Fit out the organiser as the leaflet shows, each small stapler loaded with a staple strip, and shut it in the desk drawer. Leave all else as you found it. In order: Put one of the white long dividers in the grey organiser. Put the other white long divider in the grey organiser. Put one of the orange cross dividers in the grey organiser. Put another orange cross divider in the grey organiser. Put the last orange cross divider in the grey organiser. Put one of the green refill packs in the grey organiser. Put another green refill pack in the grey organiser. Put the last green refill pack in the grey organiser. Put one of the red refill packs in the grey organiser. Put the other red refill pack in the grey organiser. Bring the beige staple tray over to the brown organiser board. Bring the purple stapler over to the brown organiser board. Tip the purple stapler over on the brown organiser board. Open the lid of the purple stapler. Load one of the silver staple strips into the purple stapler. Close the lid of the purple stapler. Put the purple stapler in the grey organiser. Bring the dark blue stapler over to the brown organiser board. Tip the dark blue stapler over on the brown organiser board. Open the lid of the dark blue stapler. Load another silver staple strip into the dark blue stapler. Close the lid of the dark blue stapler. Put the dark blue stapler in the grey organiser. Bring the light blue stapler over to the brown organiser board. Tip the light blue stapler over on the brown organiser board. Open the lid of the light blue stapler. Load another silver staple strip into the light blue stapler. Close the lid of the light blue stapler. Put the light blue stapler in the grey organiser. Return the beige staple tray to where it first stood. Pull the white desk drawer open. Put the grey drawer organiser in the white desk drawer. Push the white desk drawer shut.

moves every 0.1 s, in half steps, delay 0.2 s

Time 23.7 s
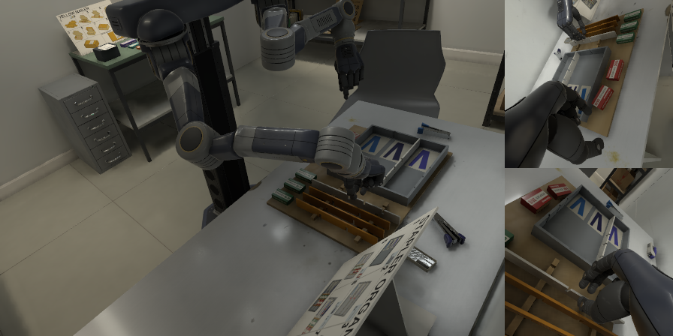C537 R540644404500600500569500573011t515534624i524560625m506560625r490540566l478539560e454600410 L553626503500600500497500600024t515480624i515425626m506457575r490460566l479461560e503575477

R498530504
R498518504
R500508504
R500502502
hold
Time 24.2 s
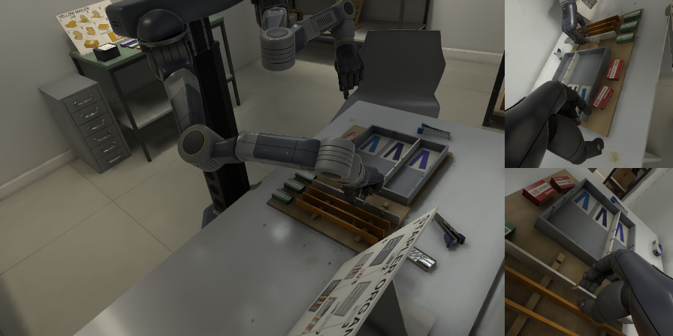C537 R540651405500600500569500572011t515534624i524560625m506560625r490540566l478539560e454603412 L553626502500600500497500600024t515480624i515425626m506457575r490460566l479461560e503575477

Rt500503500i499496500m500496500
Rt500504500i499495500m500495500
Ri500495500m500495500
Rt500504500i500495500m500495500
Rt500502500i500495500m500495500
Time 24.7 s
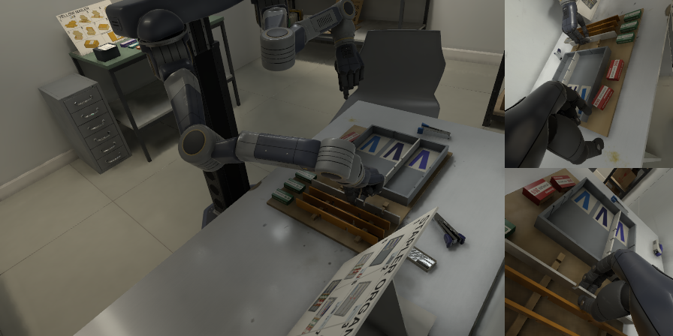C537 R540651405500600500569500572003t515537624i524555626m506555625r490540566l478539560e454603412 L553626502500600500497500600024t515480624i515425626m506457575r490460566l479461560e503575477

Rt500503499i499498499m500499499l500501499
Rt500508497i499497498m499498498r500500497l501501498
Rt501512496i499496498m499496497l501500497
R498496502t501510496r500500497l501500497
R498486502t501510497i498493498m500494498r500500497
